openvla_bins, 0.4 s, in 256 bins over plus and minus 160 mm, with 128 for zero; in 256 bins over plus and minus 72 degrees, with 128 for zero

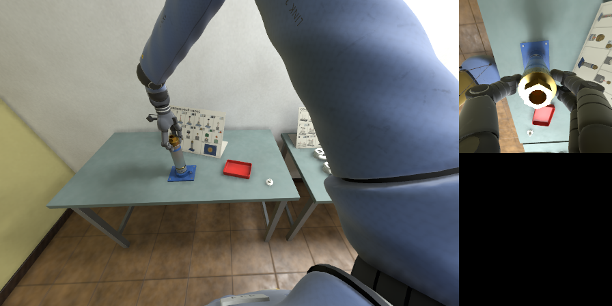R -283 -45 776, 0 75 66, 12 -66 75, 48, tips 0 -35 176, 15 36 178, -15 36 178. Base. Head -16 41. Camera 707, 0 -75 -66

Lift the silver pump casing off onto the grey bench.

128 101 105 128 128 128 56 128 128 128 128 128 128 128 128 128 128 128 128 128 128
